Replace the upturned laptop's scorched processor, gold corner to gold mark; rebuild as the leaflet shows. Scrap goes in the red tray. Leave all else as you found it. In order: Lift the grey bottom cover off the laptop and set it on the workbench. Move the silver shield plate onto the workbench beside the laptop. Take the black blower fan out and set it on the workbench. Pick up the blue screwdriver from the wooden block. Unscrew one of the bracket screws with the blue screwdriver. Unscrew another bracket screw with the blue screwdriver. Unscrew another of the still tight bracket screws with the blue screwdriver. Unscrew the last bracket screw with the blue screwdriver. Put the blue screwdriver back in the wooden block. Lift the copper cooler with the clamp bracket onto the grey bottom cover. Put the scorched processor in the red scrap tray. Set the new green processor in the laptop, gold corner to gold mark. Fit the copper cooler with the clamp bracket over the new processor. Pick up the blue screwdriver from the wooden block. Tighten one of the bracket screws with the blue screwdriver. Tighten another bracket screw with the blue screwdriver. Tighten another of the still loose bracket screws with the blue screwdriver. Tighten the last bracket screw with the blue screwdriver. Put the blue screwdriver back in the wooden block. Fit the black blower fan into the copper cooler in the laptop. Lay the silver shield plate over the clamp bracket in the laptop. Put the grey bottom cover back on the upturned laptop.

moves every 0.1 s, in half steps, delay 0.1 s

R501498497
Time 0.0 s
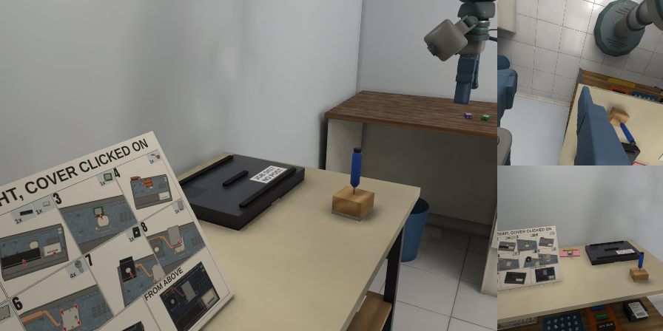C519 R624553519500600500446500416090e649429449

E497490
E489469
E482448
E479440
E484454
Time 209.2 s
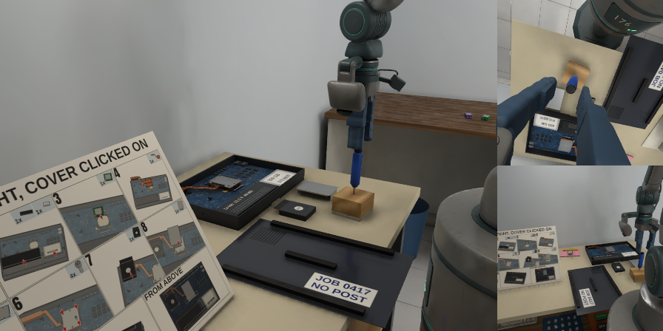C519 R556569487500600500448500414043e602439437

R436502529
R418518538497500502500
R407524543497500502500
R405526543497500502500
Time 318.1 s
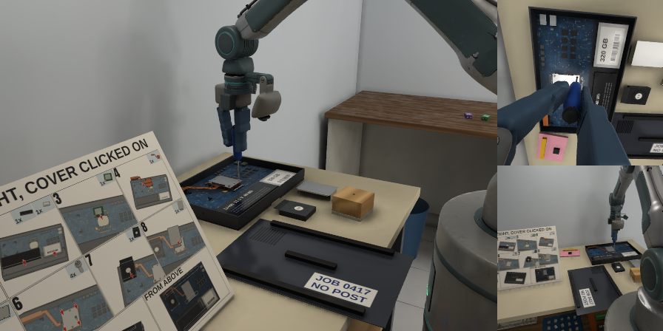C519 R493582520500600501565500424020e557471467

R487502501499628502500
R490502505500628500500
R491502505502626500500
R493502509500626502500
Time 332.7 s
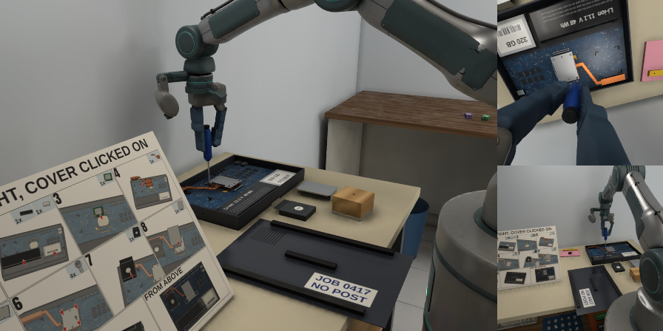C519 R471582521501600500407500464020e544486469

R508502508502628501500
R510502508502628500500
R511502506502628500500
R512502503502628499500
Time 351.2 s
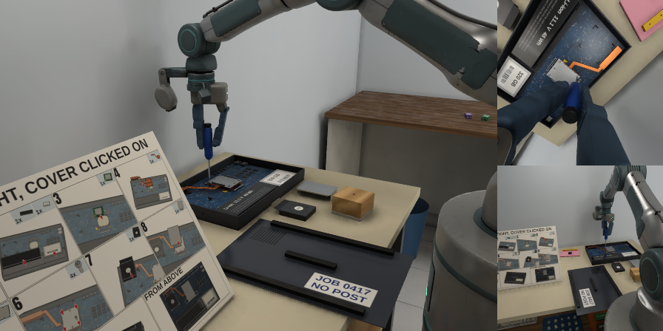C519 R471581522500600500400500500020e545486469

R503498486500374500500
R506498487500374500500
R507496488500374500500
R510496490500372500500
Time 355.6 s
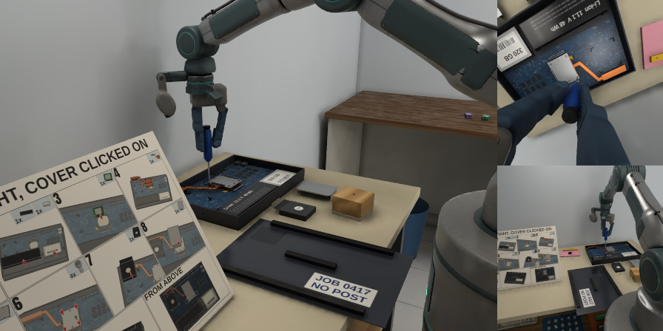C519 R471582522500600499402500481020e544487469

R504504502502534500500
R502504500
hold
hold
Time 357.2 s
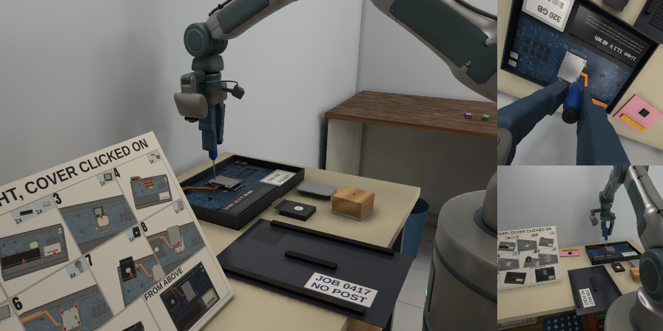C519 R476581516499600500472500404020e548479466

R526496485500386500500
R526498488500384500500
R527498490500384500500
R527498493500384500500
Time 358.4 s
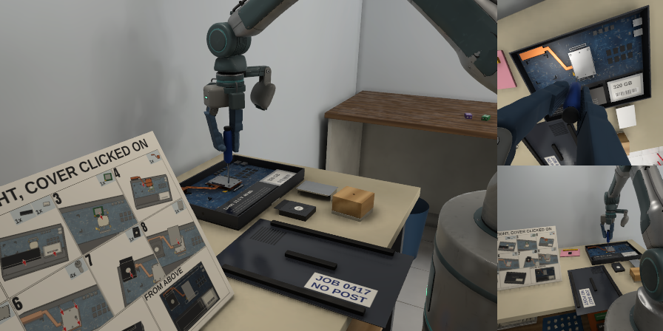C519 R489580513500600500586500550020e555469463

hold
hold
hold
R500498500
R500502500499502502500
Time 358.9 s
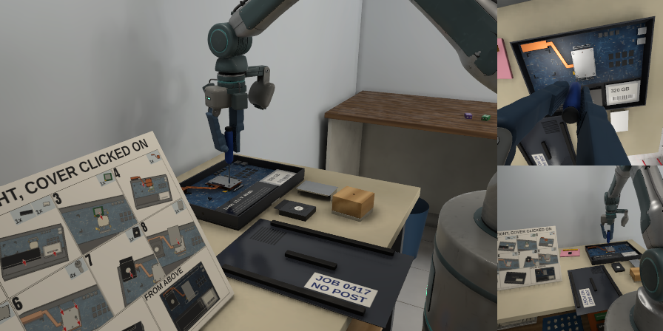C519 R489580513500600500583500555020e556469463

R501506498
R502508497500510500500
R502506494500548500500
R500504488500592500500
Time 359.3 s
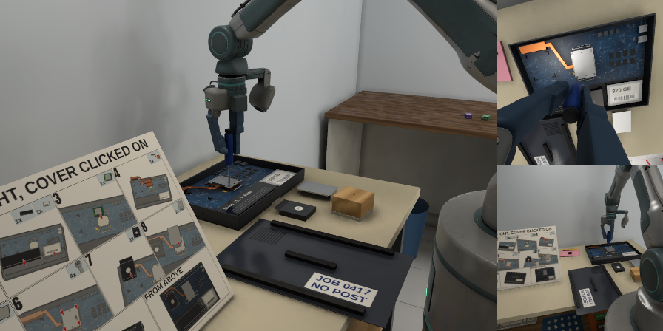C519 R489582513500600500586500551020e555470464

R497502487500618500500
R495502488498624499500
R493502490498624500500
R493502491498624500500
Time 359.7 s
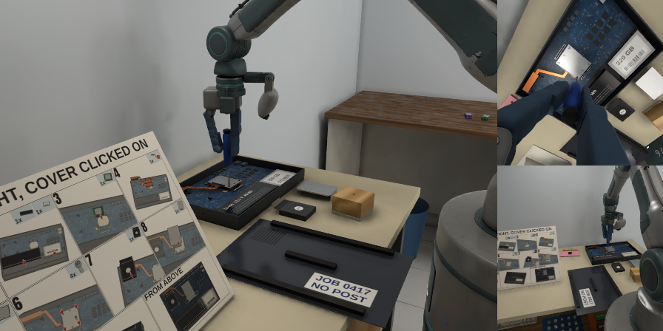C519 R488582511500600500597500474020e555469463

R491502493500624500500
R489502495500624500500
R489502497500624500500
R490502501500624500500
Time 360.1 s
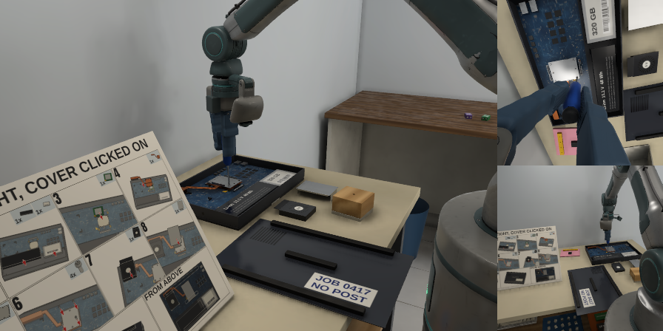C519 R486582510501600500544500410020e554470462

R490502503499624502500
R493502505500624502500
R495502508500624502500
R497502509500624500500
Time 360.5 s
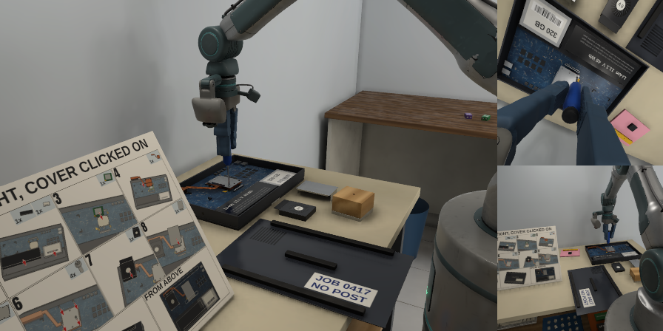C519 R484582511500600500461500408020e552472463

R499502510500624500500
R501502510501624499500
R503502510502624501500
R505502509502624501500
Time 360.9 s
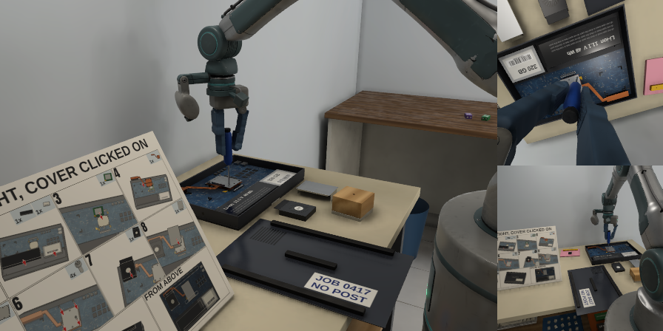C519 R484582514500600499405500469020e552473464

R509502508502626500500
R510502506500626498500
R512502506500624498500
R512502503502624499500
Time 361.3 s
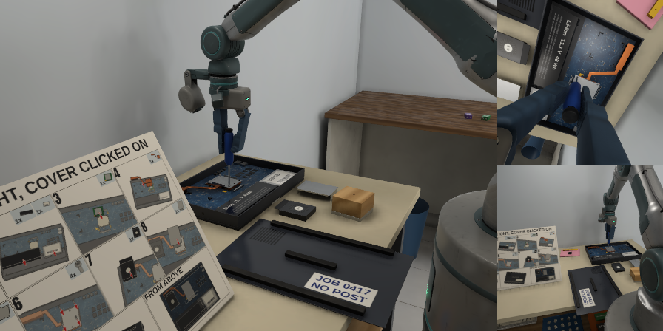C519 R485582516500600499415500552020e553473465

R514502499502624499500
R514502496501624498500
R512502495501624498500
R510502493501616498500
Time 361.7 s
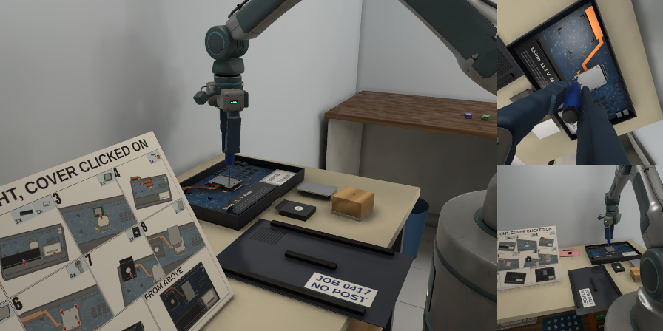C519 R487582516500600500483500599020e554472465

R508502495500578500500
hold
hold
hold
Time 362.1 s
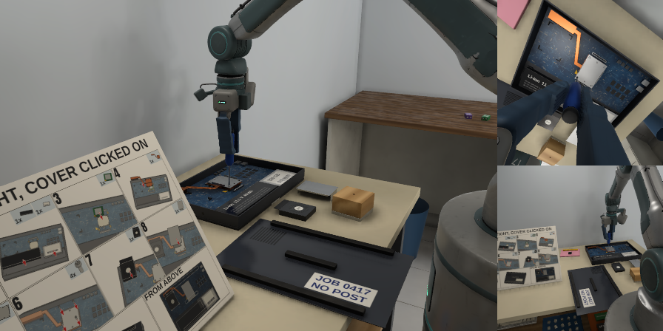C519 R488582515499600500528501596020e555471465

hold
R501494498
R501486498
hold
R501490498
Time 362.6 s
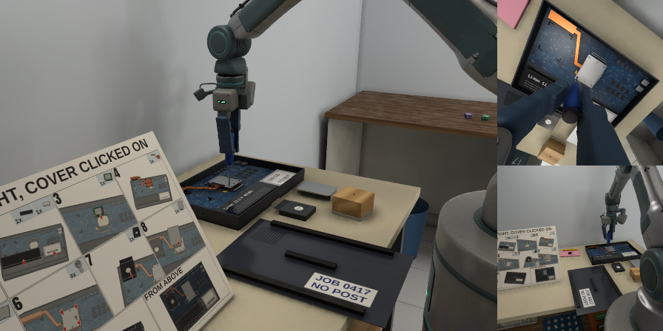C519 R488581515500600500528500596020e555471465

hold
hold
R498498501500452500500
R495498504500402500500
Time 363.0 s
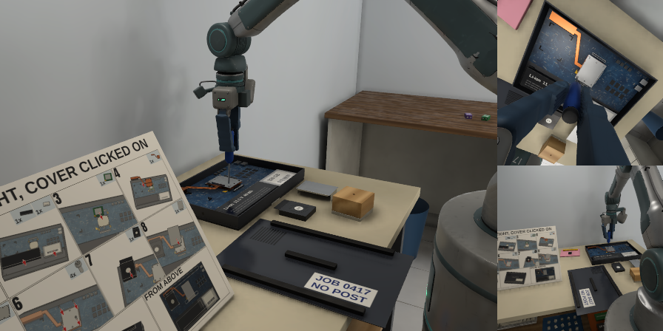C519 R488581515500600500526500597020e555470464

R491498504500376500500
R490498502500376502500
R488496499500374502500
R491498495499374502500
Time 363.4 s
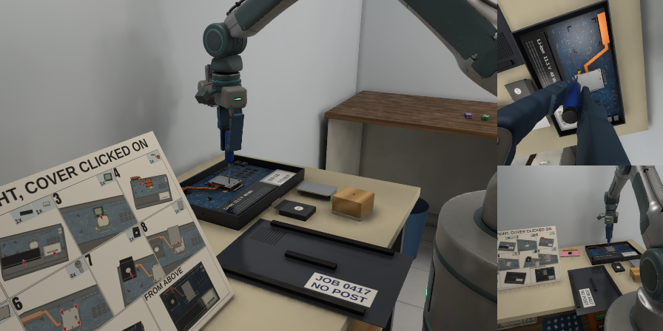C519 R486581516500600500446500584020e554472465

R491498492500374500500
R493498491501374502500
R493496490501372502500
R497496488498372502500
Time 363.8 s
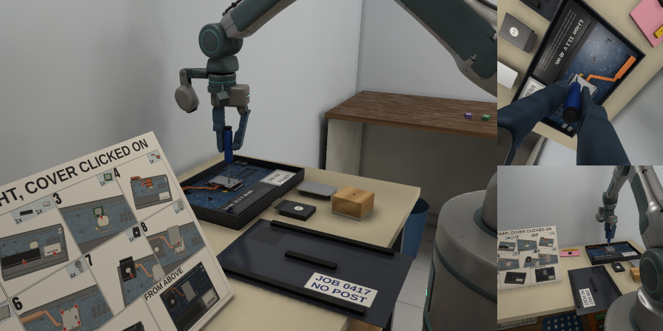C519 R484581515500600500401500511020e553473465

R498496486498374500500
R501498486500374500500
R504498486500374500500
R507498488499374502500
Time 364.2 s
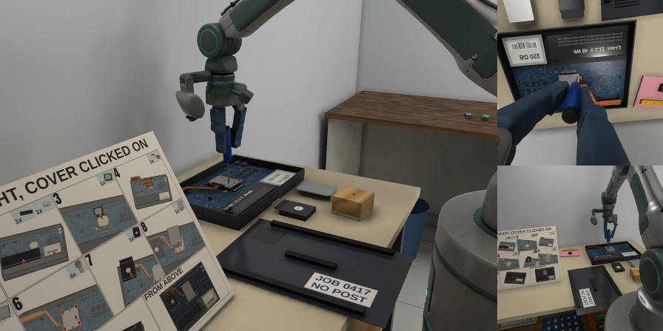C519 R484581513500600500428500430020e552472463

R509496490498374501500
R511496490500372500500
R513496493500372500500
R514498496500372500500
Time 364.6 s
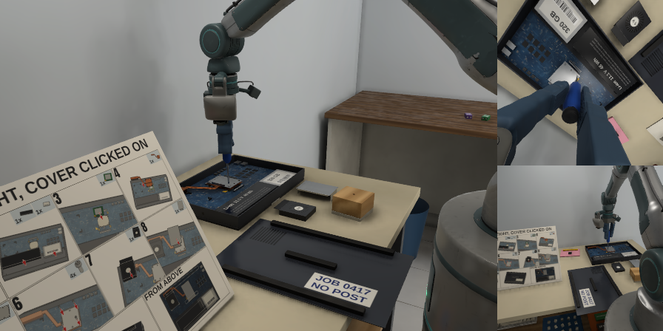C519 R485581511500600500508500400020e553471462

R515498499500374502500
R513498501499374502500
R513498502500374500500
R510500505500382500500
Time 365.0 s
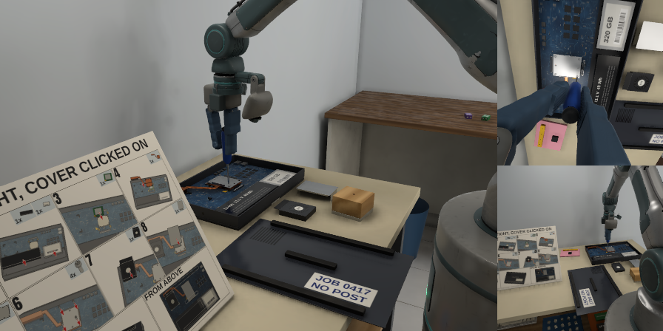C519 R487581511500600499582500443020e555469462

R508504502500424500500
R502506501501478502500
R499506496502546500500
R495504493502594500500
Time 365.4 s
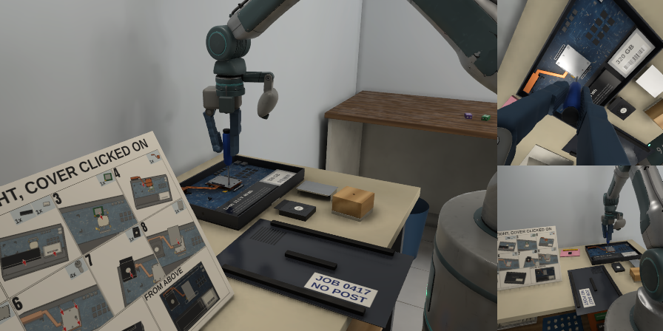C519 R488582512500600500598500479020e555469463

R491502492502620499500
R490502494500626500500
R489502499498628501500
R489502501499628502500
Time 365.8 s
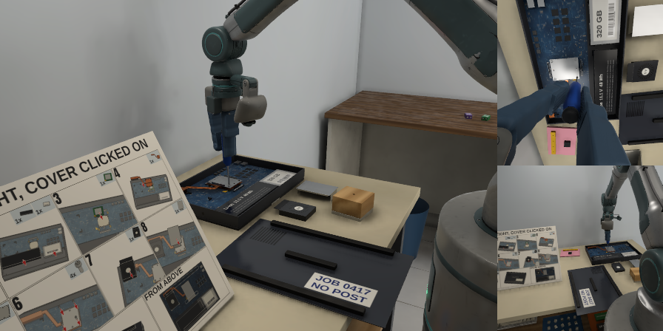C519 R486582510501600500552500415020e554470462

R489502504499628502500
R491502504502628500500
R492502506502628500500
R496502509502628502500
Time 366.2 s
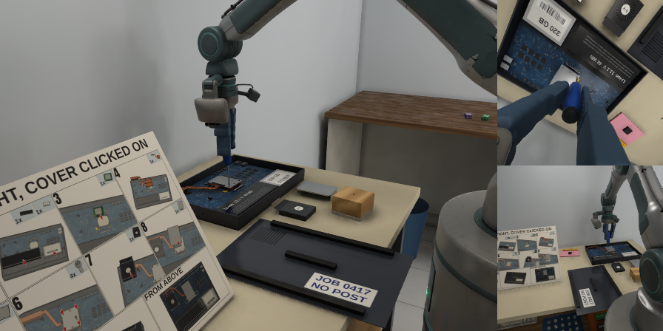C519 R484582511501600500468500405020e552472463

R499502512501628502500
R501502512501628502500
R504502511502628501500
R506502510503628499500
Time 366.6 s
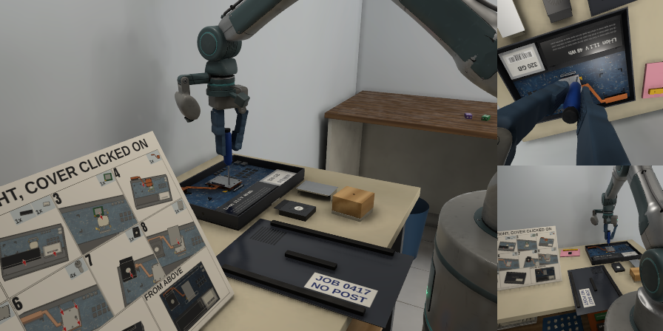C519 R484582514500600499406500465020e552473464

R508502508502628499500
R510502508502628498500
R511502506502628500500
R514502503502628499500
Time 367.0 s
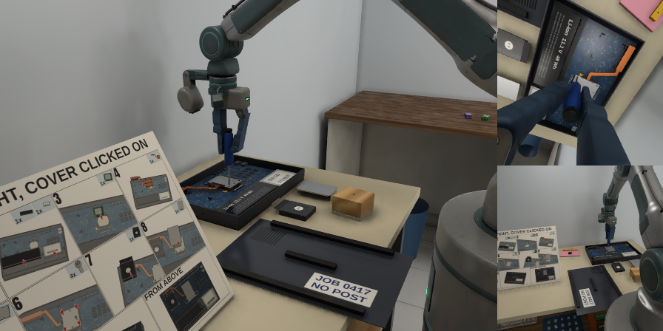C519 R485582516500600500413500549020e552474465

R514502499502628499500
R515502498501628499500
R514502496501628498500
R512500493501620498500
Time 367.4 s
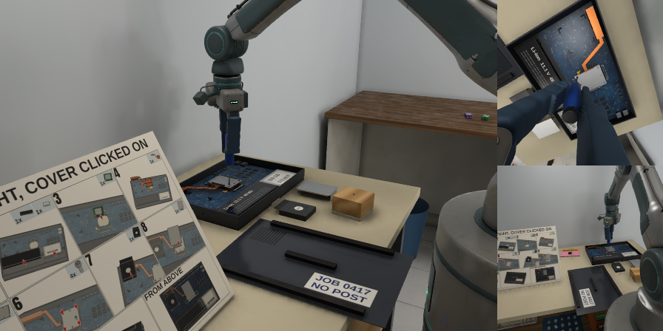C519 R487582516500600500483500598020e554472465

R508494495500580498500
R505486495500534500500
hold
R501490498
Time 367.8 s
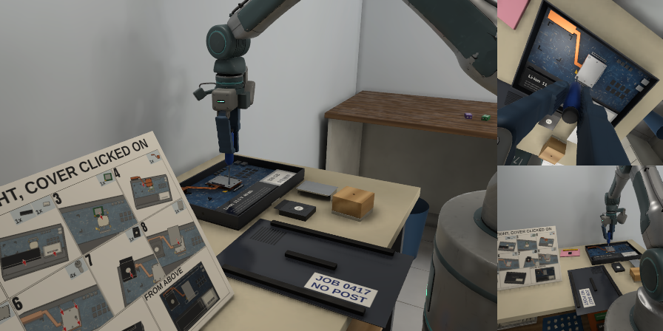C519 R488581515500600500529500596020e555471465

hold
hold
hold
R498496501500450500500
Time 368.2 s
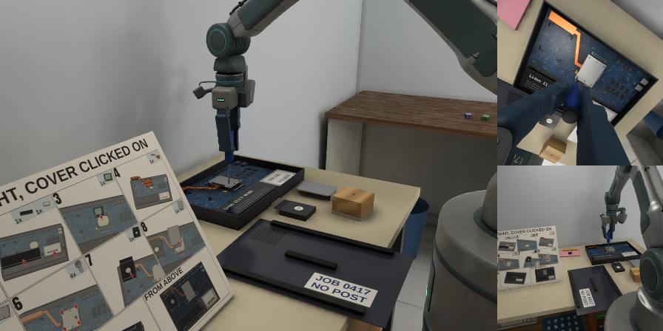C519 R488581515500600500528500596020e555471464

R495498504500400500500
R491498504500374502500
R490498502500374502500
R490496499499374502500
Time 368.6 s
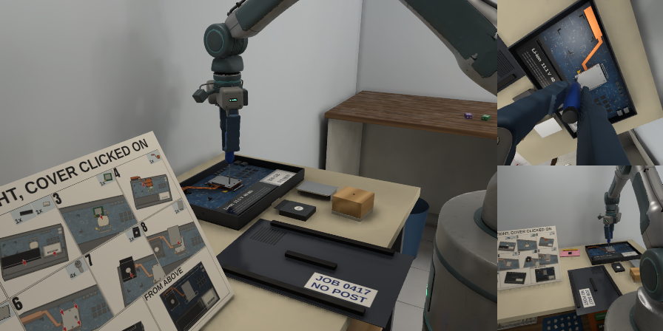C519 R487581516500600500465500594020e554472465

R489498495499374502500
R491498492499374502500
R493496491501374502500
R495496489501374502500
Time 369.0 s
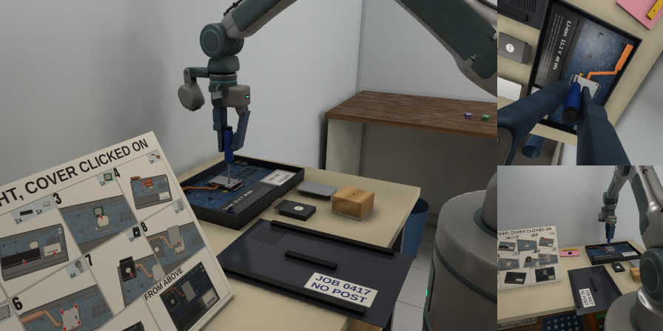C519 R484581515500600500405500532020e553473465

R495496489500374500500
R498498488498372500500
R501498486498372500500
R505498485499374502500
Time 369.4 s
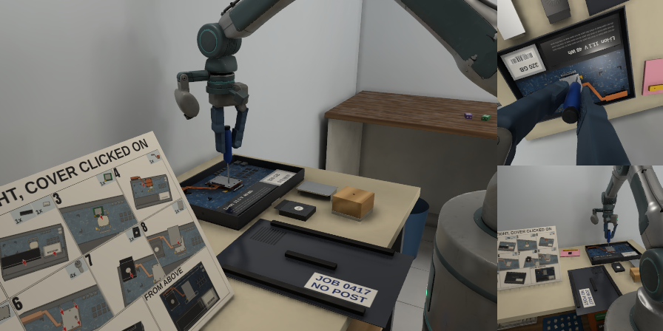C519 R483581513500600500415500447020e552473464

R507496488499374502500
R510498490500374500500
R510496493500372500500
R513496493500372500500
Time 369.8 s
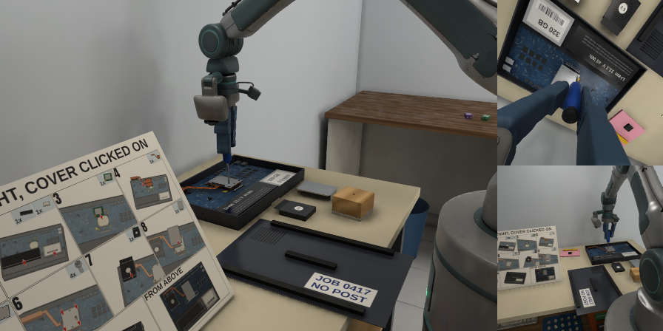C519 R485581511500600500486500401020e553471463

R514496496500374500500
R515498499500374500500
R513498499499374502500
R513500502499374502500
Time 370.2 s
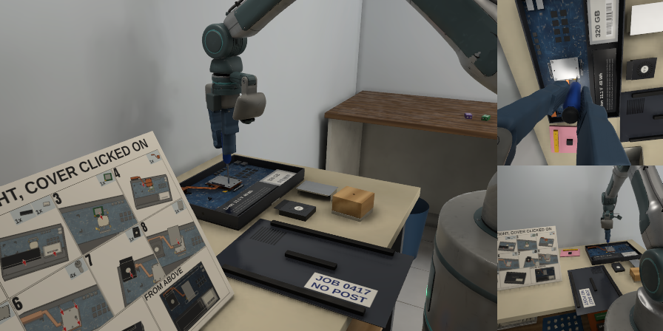C519 R487581511500600500568500426020e554470462

R511500504500382500500
R506504503500424500500
R502506499500478500500
R497506496502546500500
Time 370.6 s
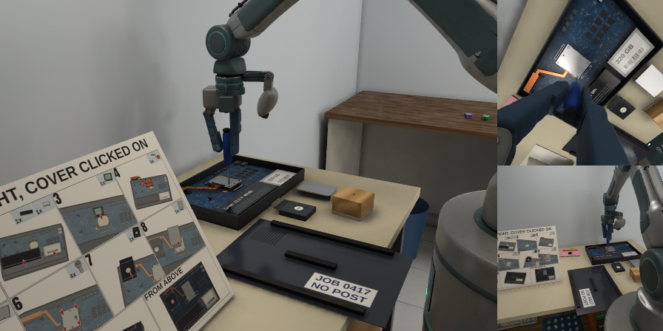C519 R488582511500600499599500483020e555469463

R495504493502594500500
R491502492500620500500
R490502494500626500500
R489502499500628500500
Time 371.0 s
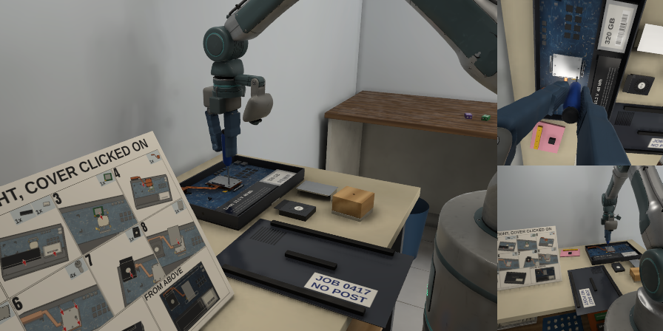C519 R487582511501600500570500428020e554470462

R490502500502628501500
R492502503501628503500
R492502506502628502500
R494502508500628502500
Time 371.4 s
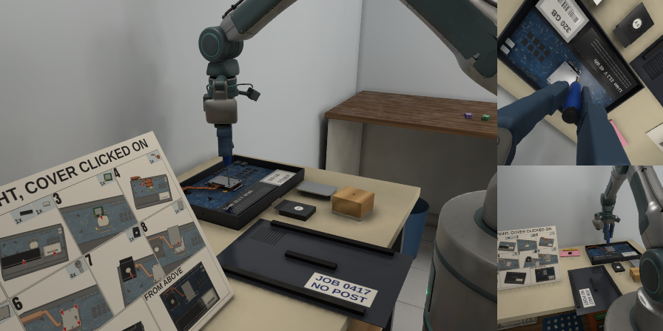C519 R485582511501600500489500401020e553471462

R494502510500628500500
R498502510501628502500
R500502510501628502500
R504502511502628501500
